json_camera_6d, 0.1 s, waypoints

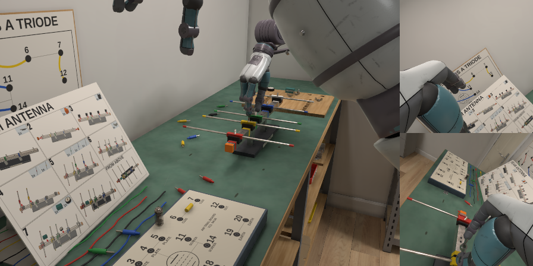R 165 -78 1117, -2 94 34, -64 25 -73, 16, tips 22 33 153, 23 82 155, 9 55 79. L -71 -180 581, -34 75 56, 73 59 -35, 119, tips 21 14 152, 30 -130 154, 6 -130 154. Base. Camera 498, 0 -93 -37
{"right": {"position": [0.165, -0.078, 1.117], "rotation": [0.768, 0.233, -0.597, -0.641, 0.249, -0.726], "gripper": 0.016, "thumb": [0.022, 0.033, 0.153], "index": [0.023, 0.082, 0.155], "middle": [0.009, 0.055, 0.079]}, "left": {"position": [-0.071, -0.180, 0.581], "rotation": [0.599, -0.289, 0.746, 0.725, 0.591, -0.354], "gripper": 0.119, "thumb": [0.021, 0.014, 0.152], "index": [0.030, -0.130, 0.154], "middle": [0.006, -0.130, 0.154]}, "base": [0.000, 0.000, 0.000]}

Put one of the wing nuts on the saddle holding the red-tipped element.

{"right": {"position": [0.135, -0.059, 1.070], "rotation": [0.798, 0.225, -0.560, -0.602, 0.256, -0.756], "gripper": 0.000, "thumb": [0.023, 0.043, 0.150], "index": [0.024, 0.071, 0.152], "middle": [0.009, 0.055, 0.078]}, "left": {"position": [-0.071, -0.180, 0.582], "rotation": [0.600, -0.292, 0.745, 0.725, 0.592, -0.352], "gripper": 0.119, "thumb": [0.021, 0.013, 0.152], "index": [0.030, -0.130, 0.154], "middle": [0.006, -0.130, 0.154]}, "base": [0.000, 0.000, 0.000]}
